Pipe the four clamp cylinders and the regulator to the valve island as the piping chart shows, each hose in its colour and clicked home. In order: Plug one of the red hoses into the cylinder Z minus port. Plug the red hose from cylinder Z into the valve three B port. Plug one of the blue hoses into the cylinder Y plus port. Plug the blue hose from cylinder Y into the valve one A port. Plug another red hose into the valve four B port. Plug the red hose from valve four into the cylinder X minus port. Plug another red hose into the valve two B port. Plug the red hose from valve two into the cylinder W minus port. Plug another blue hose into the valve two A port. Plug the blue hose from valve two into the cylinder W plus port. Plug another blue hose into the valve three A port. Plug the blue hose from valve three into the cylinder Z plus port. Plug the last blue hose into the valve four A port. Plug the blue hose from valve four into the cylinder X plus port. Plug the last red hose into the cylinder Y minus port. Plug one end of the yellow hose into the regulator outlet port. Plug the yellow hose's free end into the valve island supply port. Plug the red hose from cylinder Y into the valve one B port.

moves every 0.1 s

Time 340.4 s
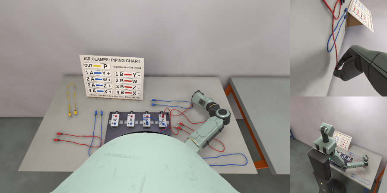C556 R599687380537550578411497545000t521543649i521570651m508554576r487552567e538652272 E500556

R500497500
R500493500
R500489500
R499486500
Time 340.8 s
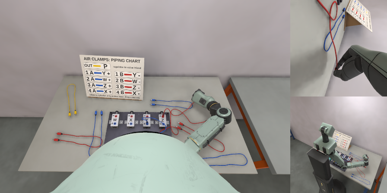C556 R599684380537550578411497545000t521543649i521570651m508554576r487552567e538652272 E500556

R500484500
R500485500
R500488500
R500493500
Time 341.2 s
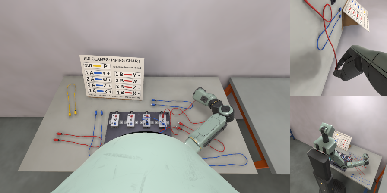C556 R599678380537550578411497545000t521543649i521570651m508554576r487552567e539652272 E500556

Rt500512496i502490497
R500499500
hold
hold
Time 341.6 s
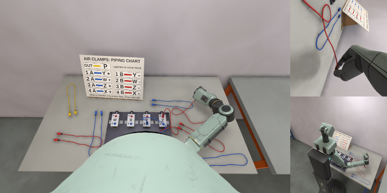C556 R599677380537550578411497545000t520543649i522571651m508554576r487552567e539652272 E500556

hold
B499500500
B493500500
B482500500
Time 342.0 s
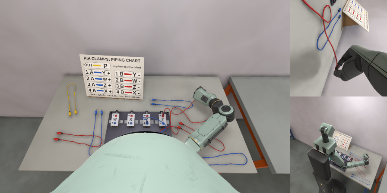C556 R599678380537550578411497545000t520543649i522571651m508554576r487552567e539652271 E500556

B469500500
B459500500
B452500500
B448500500
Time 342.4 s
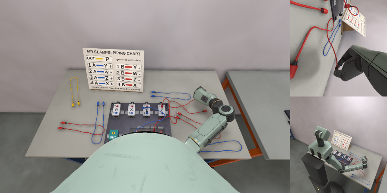C556 R599677380537550578411497545000t520543649i522571651m508554576r487552567e539652275 E500556

B447500500
B448500500
B453500500
B460500500
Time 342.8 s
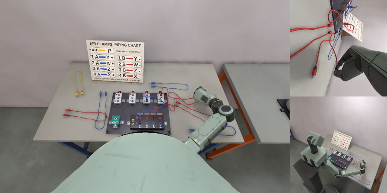C556 R599677381537550578411497545000t520543649i522571651m508554576r487552567e539652272 E500556

B470500500
B481500500
hold
hold
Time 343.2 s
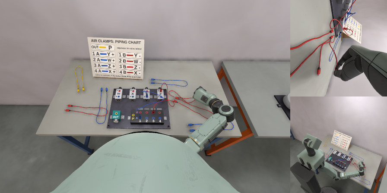C556 R599677381537550578411497545000t520543649i522571651m508554576r487552567e539652273 E500556

hold
hold
R500499499
hold
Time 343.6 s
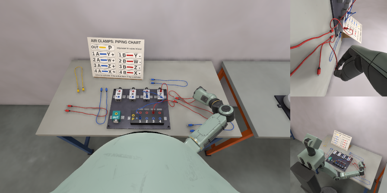C556 R599677381537550578411497545000t520543649i522571651m508554576r487552567e539652272 E500556

hold
hold
R499498500499501501500
R497494498497502501500
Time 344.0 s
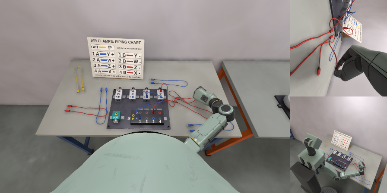C556 R598677380538551577411497546000t520543649i522571651m508554576r487552567e538652272 E500556

R495490498495504502500
R494486498493506504500
R492482498491508505500
R489479497489509506500
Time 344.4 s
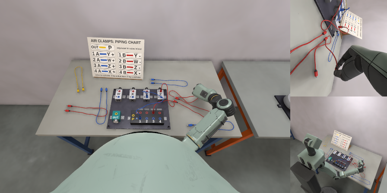C556 R595670379542562566416498555000t520543649i522571651m508554576r487552567e536653272 E500556

R488478496488510507500
R487479496489510508500i502488496
R486482494489511509500i501489496
R484484493489511509500i501488496
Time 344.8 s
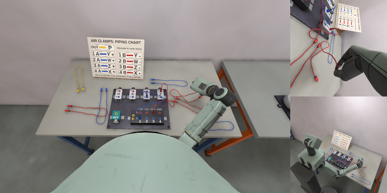C556 R589662375542578547427499568000t520544648i522571651m508554576r487552567e535652276 E500556

R481487492489511510500t501514496i502486496
R479490490489511511500t502516495i503483495
R478492489490510511500t501517494i503481493
R478494489491510511500t502519493i503479492
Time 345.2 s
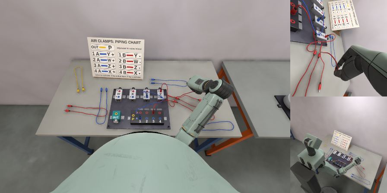C556 R580659370535590527439500579000t520544648i521570651m508554576r487552567e534651279 E500556

R478494489491511511500t502521492i504477491
R478495489491511512500i504478492
R479496489492511512500
R480498488492511512500t502520493
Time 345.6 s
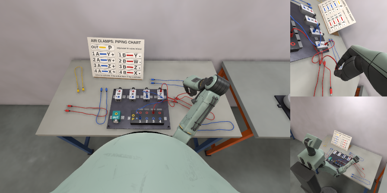C556 R569657364521597510454501589000t519544648i522571651m508554576r487552567e533651280 E500556

R480500488493511513500
R480501488494511514500
R481502488494510514500
R482503488494510513500
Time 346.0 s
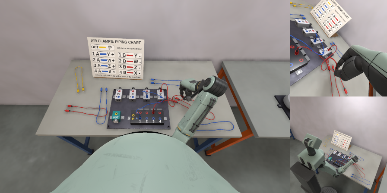C556 R560658358501600499469502595000t519544648i522571651m508554576r487552567e531652279 E500556

R482503489495511514500t502518494i502481493
R482504488496511514500t502512497i501487496
R483504488497511514500t502514496i502485495
R483504488497511514500t502512496i502487496
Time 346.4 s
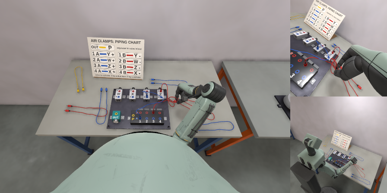C556 R551659353479598495486502599000t520544649i521571651m508554576r487552567e528655274 E500556

R483504488498511514500t502510497i502489497
R484504488498511514500t501510497
R484506489499511514500
R484508491500509512500
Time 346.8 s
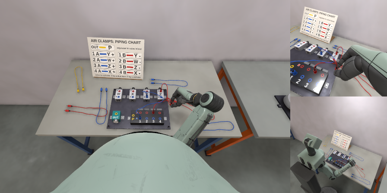C556 R543662348459591498502503600000t520544649i522571651m508554576r487552567e523658266 E500556

R484511492500507509500
R485513494500505507500
R488513497500503504500
R490512499500502502500
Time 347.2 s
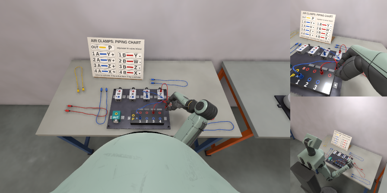C556 R537666346451587501509504600000t520544649i522571651m508554576r487552567e517660259 E500556

R493509500
R496506500
R498503501
hold
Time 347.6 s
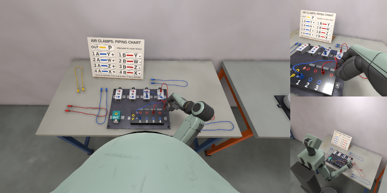C556 R535669346450587501509504599000t520544649i522571651m508554576r487552567e515661257 E500556

hold
hold
hold
hold
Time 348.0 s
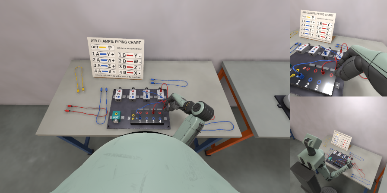C556 R535669346450587501509504599000t520544649i522571651m508554576r487552567e515661257 E500556

hold
hold
hold
hold
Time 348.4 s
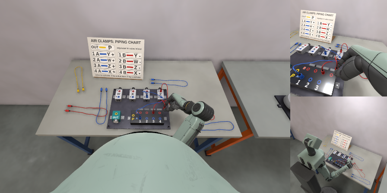C556 R535669346450587501509504599000t520544649i522571651m508554576r487552567e515661257 E500556

hold
hold
hold
hold
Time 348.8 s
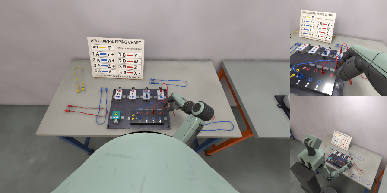C556 R535669346450587501509504599000t520544649i522571651m508554576r487552567e515661257 E500556

hold
hold
hold
hold
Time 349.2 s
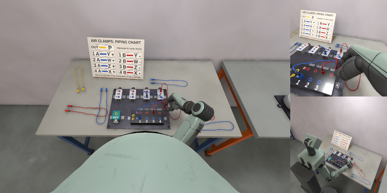C556 R535669346450587501509504599000t520544649i522571651m508554576r487552567e515661257 E500556

hold
hold
R498502499
R494506499501500500500
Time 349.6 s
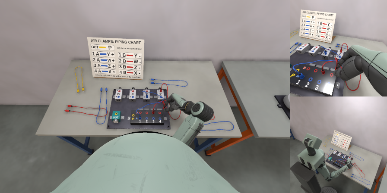C556 R534670346451587502509504599000t520544649i522571651m508554576r487552567e514661257 E500556

R490510499502500500500
R488513498503500500500
R489514499503500500500
R492513499502500500500
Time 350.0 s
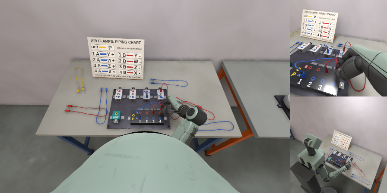C556 R530675345450587505509500600000t520544649i522571651m508554576r487552567e509662252 E500556

R496510499
R499506500
hold
R500501500
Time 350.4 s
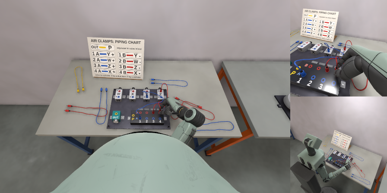C556 R529678345450587505509499600000t520544649i522571651m508554576r487552567e508662250 E500556

hold
hold
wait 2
R500501501500500499500
R500502501
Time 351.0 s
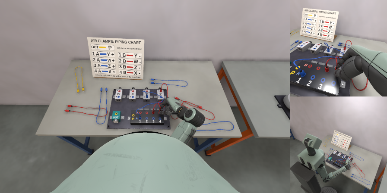C556 R529678345451587505509499600000t520544649i522571651m508554576r487552567e508662250 E500556

R500503500
R500503500
R500502500
R500503500
